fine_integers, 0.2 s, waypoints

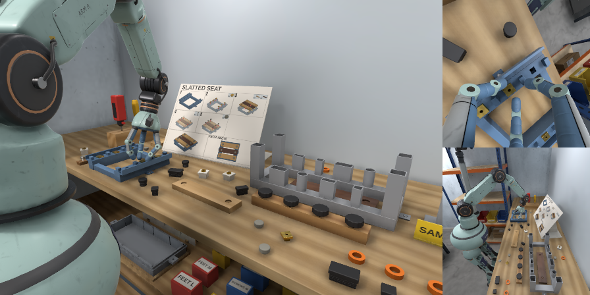R 378 279 57, -36 -3 -93, -44 89 14, 36, tips 0 -27 146, 22 12 146, -22 13 147. Base. Camera -114 -463 354, 74 60 -30, 62 -78 -2
37802,27950,5668,6680,-26913,-792,3561,0,-2677,14612,2172,1213,14647,-2243,1268,14664,0,0,0

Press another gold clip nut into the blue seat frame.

37942,27820,6336,6853,-27661,-571,3541,0,-2877,14812,1872,1113,14647,-1943,1068,14664,-1,5,1
